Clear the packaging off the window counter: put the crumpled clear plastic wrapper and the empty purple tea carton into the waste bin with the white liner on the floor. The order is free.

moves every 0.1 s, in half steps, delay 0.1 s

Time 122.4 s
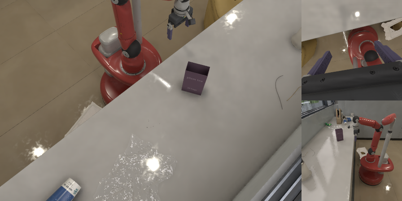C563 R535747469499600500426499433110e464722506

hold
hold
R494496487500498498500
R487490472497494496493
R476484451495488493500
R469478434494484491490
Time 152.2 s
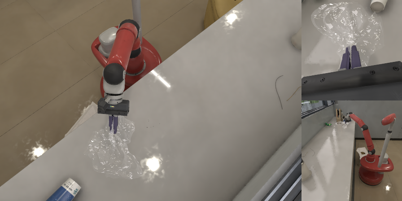C563 R463741341493574433401501512002e477731458

R429478588508520499500
R431484590510522496500
R432488592510522496500
R434494594510522496500
R432500596512524496500
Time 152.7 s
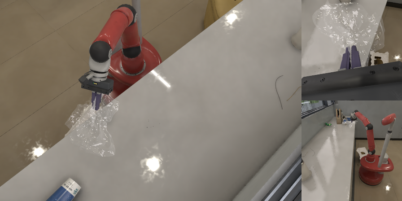C563 R443736366481579442406502533002e472724478

R436506595514524496500
R436510595513522494500
R438518595513522494500
R440526595513522492500
R443540588515522492500
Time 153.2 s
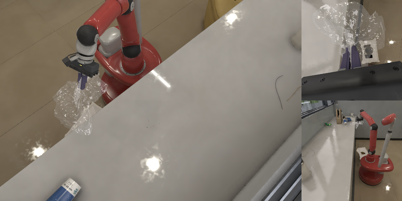C563 R426740391475586456415502552002e469722493

R446556582515522492500
R452574568515518492500
R458586555515516490500
R470596539515512490500
R476602528515510490500
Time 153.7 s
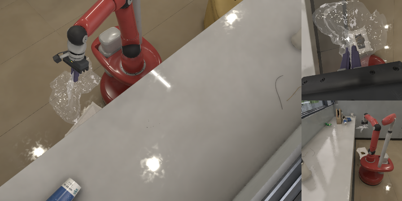C563 R414761408477593471424501565002e467722500

R484606517513506490500
R489610508511506490500
R489610506511504490500
R489610506511504490500
R491608506511504490500
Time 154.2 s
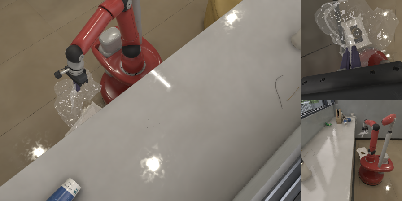C563 R410790411485597483428501569002e467722493

R492606503511504490500
R490608504511504490500
R488608504509504491500
R489608506509504491500
R491608506509504491500
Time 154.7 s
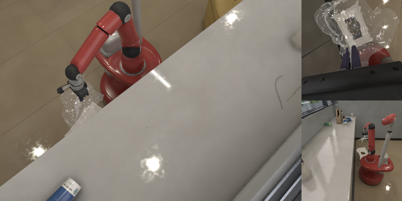C563 R408817412493599492430501572002e466724478

R493608505509504492500
R495608505507504493500
R497608507505502495500
R497606505506502497500
R499594504
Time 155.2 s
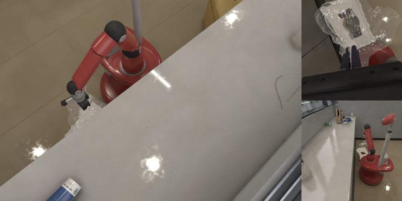C563 R406846413499600499432500574002e461732457

R501580504500500498500
R501558504
R500538502
R500516500
R500502502
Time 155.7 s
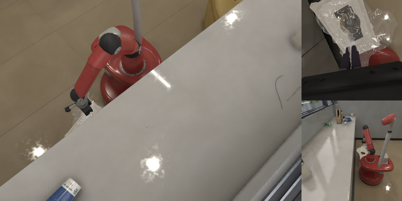C563 R406863414501600500433500574002e455740446

hold
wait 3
R500500498
hold
hold
R502498500
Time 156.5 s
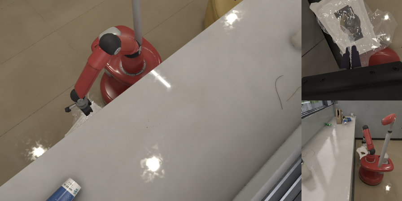C563 R406863413500600500433500574002e455740446

hold
hold
hold
R498512500
R498528500
R498550500
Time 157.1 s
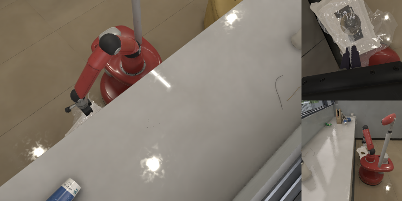C563 R406865413500600500433500574002e454742444

R496566499
R493582497
R493592497
R495596497
R495594497
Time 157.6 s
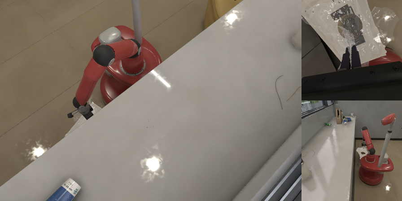C563 R404886412501600500433500574002e443755434

R495590495
R493588495
R493582493
R495578493
R494576491
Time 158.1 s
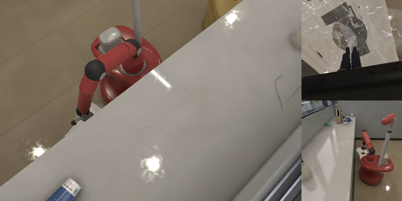C563 R403910411501600500433500574002e432773426

R492574491
R495568493500500500500
R497560496
R500556498
R500554500
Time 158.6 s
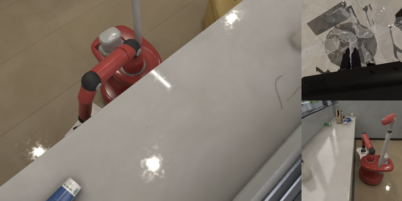C563 R402929409501600501433500574002e425789422

R500544500
R500530500
R500516500
hold
hold
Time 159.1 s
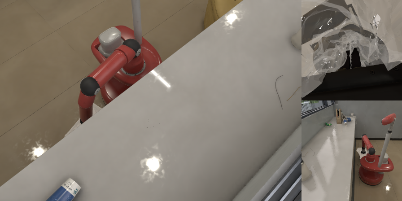C563 R402938409501600500433500574002e423795422

hold
R500498500500500500517
hold
hold
hold
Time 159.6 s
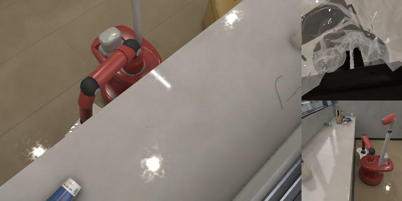C563 R401938409501600500433500574017e423795422

hold
hold
hold
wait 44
R500490500
R500476500
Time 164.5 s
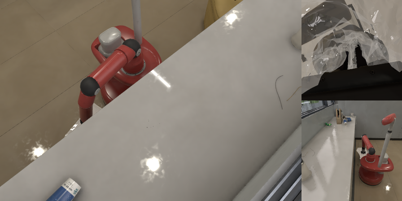C563 R401938409501600500433500574019e423795422

R500458500
R502446500
R502438500
R500436500
R498428500
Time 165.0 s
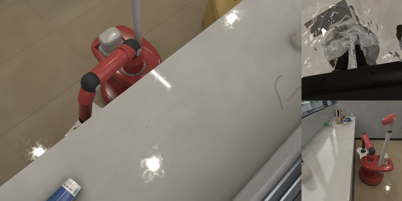C563 R402925409501600500433500574019e427782423

R500416502
R500404502
R502398502500500500509e552426518
R503396504
R507396507500500500535
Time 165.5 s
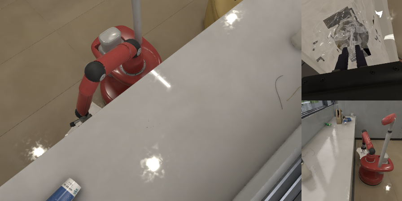C563 R402901409501600500433500574027e439763429

R512394514
R517392518500500500540
R520392521
R520394525502500500533
R520400525
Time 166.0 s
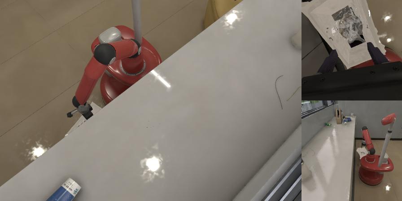C563 R405875412500600499433501574082e450747439

R518410521502500500514
R515430516
R510454513
R505474507
hold
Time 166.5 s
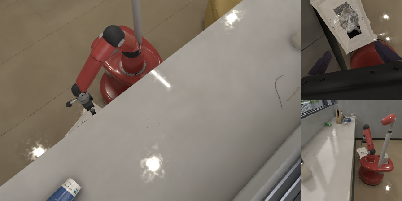C563 R409854418500600500433500574110e460734454

hold
hold
hold
hold
hold
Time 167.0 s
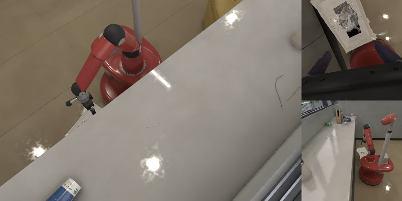C563 R409853418500600501433500574110e460734454

hold
hold
hold
hold
hold
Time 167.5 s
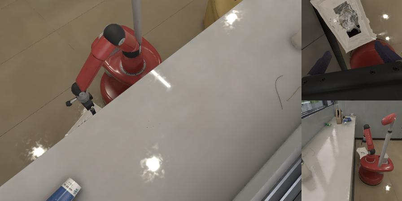C563 R409853418500600501433500574110e460734454

done
